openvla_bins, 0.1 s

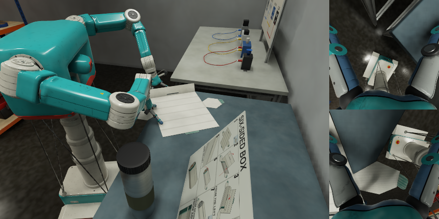R -106 46 997, -5 81 59, -86 -34 39, 126, tips 0 -105 99, 104 0 100, 0 104 101, -104 0 100. L -43 -101 1228, 24 77 59, 94 -2 -35, 126, tips 0 105 99, 104 0 100, 0 -104 100, -104 0 100. Base. Camera 1430, -2 -80 -60

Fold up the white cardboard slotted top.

128 128 128 128 128 128 255 128 128 128 128 128 128 128 128 128 128 128 128 128 125 125 128 128 128 255 128 128 128 128 128 128 128 128 128 128 128 128 128 128 128
